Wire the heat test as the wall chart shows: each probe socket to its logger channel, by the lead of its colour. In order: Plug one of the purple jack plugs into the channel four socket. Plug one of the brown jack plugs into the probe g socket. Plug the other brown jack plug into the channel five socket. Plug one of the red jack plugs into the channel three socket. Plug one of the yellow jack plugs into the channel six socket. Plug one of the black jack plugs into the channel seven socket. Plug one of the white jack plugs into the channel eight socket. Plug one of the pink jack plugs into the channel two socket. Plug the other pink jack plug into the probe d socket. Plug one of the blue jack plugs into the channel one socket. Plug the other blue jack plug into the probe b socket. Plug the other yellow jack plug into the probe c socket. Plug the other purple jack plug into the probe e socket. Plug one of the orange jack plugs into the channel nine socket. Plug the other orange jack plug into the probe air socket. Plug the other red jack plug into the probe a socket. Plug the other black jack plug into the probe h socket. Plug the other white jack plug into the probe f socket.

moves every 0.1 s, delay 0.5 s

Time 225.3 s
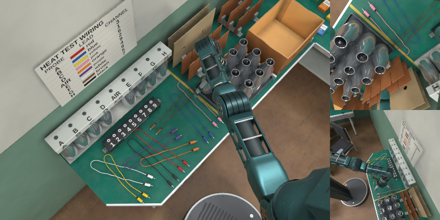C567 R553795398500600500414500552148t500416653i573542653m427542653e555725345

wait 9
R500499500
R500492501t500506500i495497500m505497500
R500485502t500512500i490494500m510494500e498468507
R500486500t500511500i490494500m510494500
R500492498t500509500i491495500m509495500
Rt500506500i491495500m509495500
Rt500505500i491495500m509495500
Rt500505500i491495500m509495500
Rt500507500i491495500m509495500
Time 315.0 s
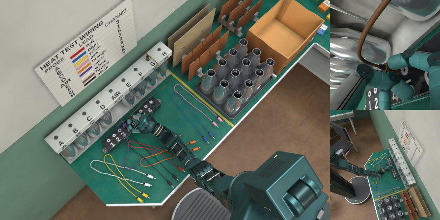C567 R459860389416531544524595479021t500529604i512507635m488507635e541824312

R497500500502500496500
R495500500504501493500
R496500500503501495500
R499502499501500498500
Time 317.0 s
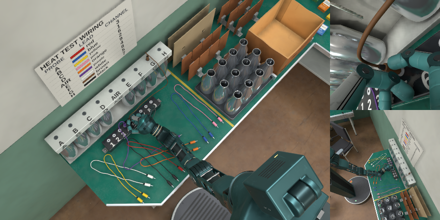C567 R458862389418535546530594483021t500529604i512507635m488507635e540824313

R507485497497501494500t500498501i501501499m499501499
R506486497t500497501i501501498m499501499
R502491499t500491507i503502499m497502499
R497494502500500500500t500474521i509505501m492505501
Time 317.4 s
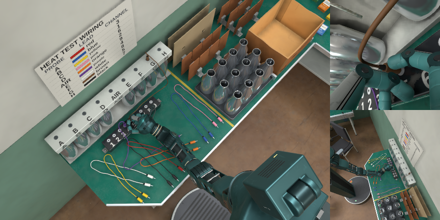C567 R458862388420540544535592481022t500529604i512507636m487507636e543826309

R493496504t500465525i509505502m491505501
R493498504t500466521i506504501m494504501
Ri501501500m498501500
R499500500t500486506i498499500m502499500
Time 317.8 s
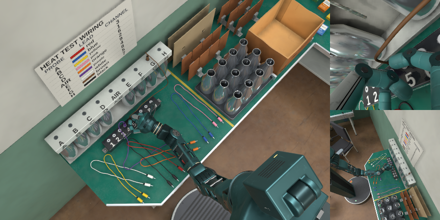C567 R460857387422545544539589478022t500524607i514508635m485508635e546828304

Rt500492503i497498500m503498500
Ri497498500m504498500
hold
Ri498499501m502499501
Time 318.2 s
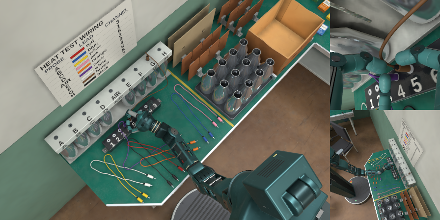C567 R458856389422546544540589478027t500486633i522513636m477513636e544827306

Ri498499501m502499501
Ri498499501m503499501
Ri497498500m503498500
Ri497498499m503498499
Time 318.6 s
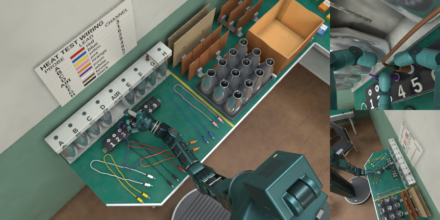C567 R458856389422545544540589478027t500479636i519511636m481511636e544827306

Ri497498499m504498499
Ri496498499m504498499
Rm504498499
Ri497498499m504498498
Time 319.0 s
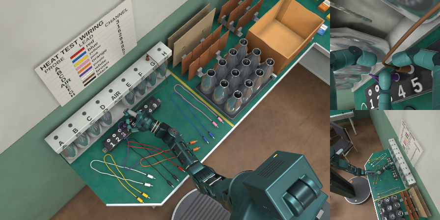C567 R458856389422545544540589478023t500479636i517510637m484509637e544827306

Ri496498498m504498498
Rm504498498
Ri497498499m503498499
Ri497498499m503498499
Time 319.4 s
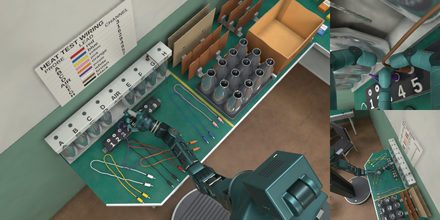C567 R458856389422545544540589478017t500479636i513507636m488507636e544827306

R500500500m503498498
R500506500i496498498m504498498
R500513501
R500518500
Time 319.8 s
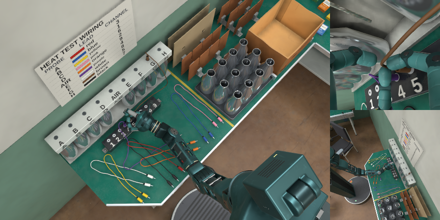C567 R458856389422545544540589478011t500479636i509505635m492505635e544827306

R501521499i496498498m504498498
R500521499
R499518501i497498499
R500519500i498499500
R501518500
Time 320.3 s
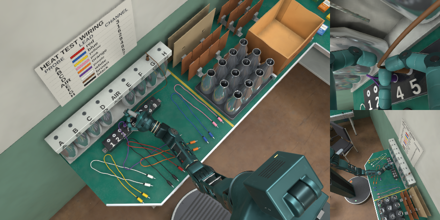C567 R458858389422544544539590479009t500479636i508504634m493504634e543826308

R501514499m502499500
R501508500
R500506500
hold
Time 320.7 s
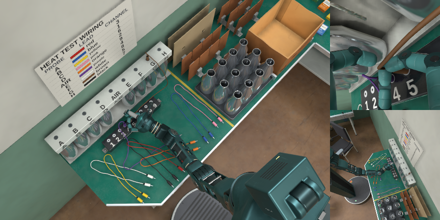C567 R458859389421543544538590480009t500479636i508504633m493504633e542826309

hold
hold
hold
hold
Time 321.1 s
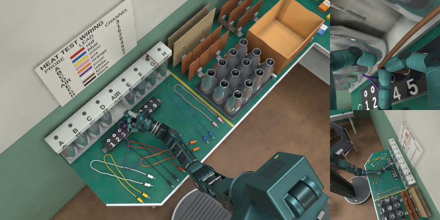C567 R458859389422545544539589478009t500479636i508504633m493504633e543826308

hold
hold
hold
R501505499t500505500i504502502m496502502
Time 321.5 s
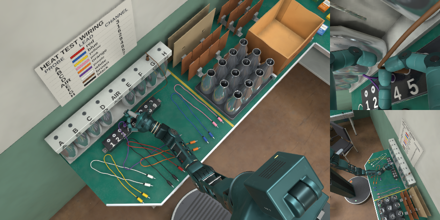C567 R458859389422545544539589478009t500479636i508504633m493504633e543826308

R503503498t500501500i513507504m486508504
R509501495499500499500t500499500i515508504m484509504
R516496491500499499500i511506502m489507502
R522493488499498498500i502501500m498501500
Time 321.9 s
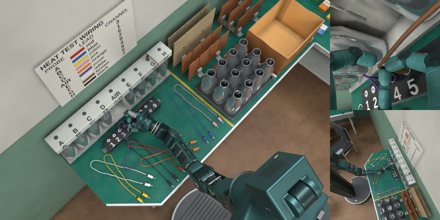C567 R458859389422545544539590478009t500479636i508504633m493504633e543826308

R523494487498497496500
R522497489497496493500
R520501490496495491500m502499500
R520504490495495489500
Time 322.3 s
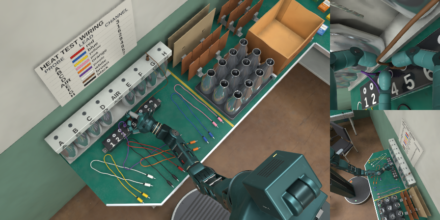C567 R461858387423546543541589478029t500479637i520512637m479512637e547829304

R522505489494496488500
R524505487493497486500
R524505485492497485500i499500500
R524505486491498484500
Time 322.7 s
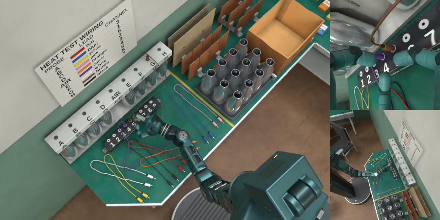C567 R471857381425555537550583477027t500478636i519511637m481511636e553831298

R523506486491499483500
R522505485491500483500
R522504484491500484500
R521503484491501484500
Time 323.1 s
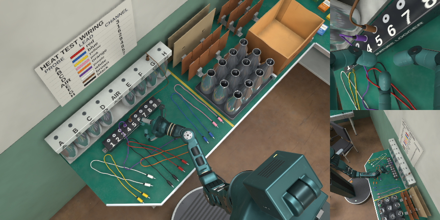C567 R482860375437573527567569472027t500478636i519511637m482511636e556832294

R521502484491501483500
R519501483491501483500
R518501483491501483500
R518501483492502483500
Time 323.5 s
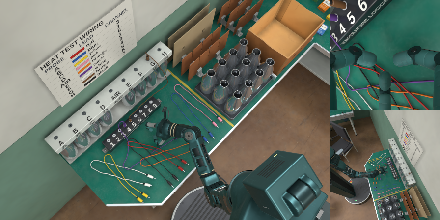C567 R493862368457589515582546465026t500478636i518511637m482510636e556832293

R518501483492502483500
R518501482492502483500
R517501482492502484500
R517502482492503484500
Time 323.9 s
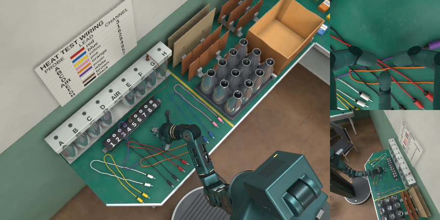C567 R503863359484599502590515458026t500478636i518511637m482510636e555832295

R516502483492503483500
R516503483492503483500
R516505483492503483500
R514507485493503484500
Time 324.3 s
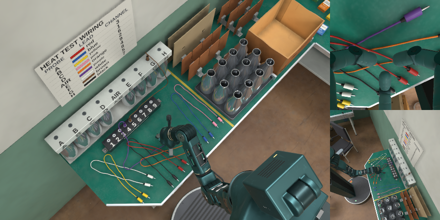C567 R511864352506599492589491455026t500478636i518511637m482510636e553831296

R512507487494502485500
R509507490495502488500
R506506493496502492500
R503504497498501496500
